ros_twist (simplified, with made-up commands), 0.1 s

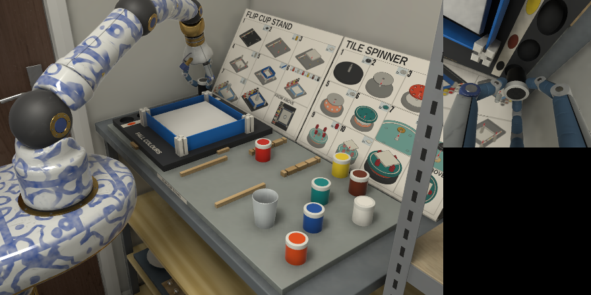R 647 377 92, 22 14 -97, -2 99 14, 36, tips 0 -28 146, 22 12 146, -22 13 146. Base. Camera -85 -847 644, 47 73 -49, 83 -56 -3

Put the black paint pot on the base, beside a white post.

twist: {linear: {x: 0.000, y: 0.000, z: 0.000}, angular: {x: 0.00, y: 0.00, z: 0.00}}
gripper: {position: 0.021}
thumb: {thumb_x: 0.000, thumb_y: -0.020, thumb_z: 0.000}
index: {index_x: 0.031, index_y: 0.018, index_z: 0.010}
middle: {middle_x: -0.029, middle_y: 0.010, middle_z: 0.010}
cmd_vel: {linear: {x: 0.000, y: 0.000}, angular: {z: 0.00}}
